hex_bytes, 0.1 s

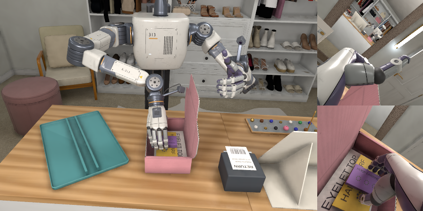R 35 577 706, 15 99 0, -1 0 -100, 67, tips 15 5 124, 21 88 125, 4 87 125, -13 88 122, -27 90 109. L 198 304 662, -87 4 -49, -49 2 87, 16, tips 100 -23 87, 21 -54 126, 4 -54 125, -13 -55 121, -27 -57 110. Base. Camera 629, 1 51 86, 100 -2 0

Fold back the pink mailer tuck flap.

8008008008008008004C3800800800800800800800800800800800800800800800800800800800800800DDA80E7F47E6800800800800800800800800800800800800800800800
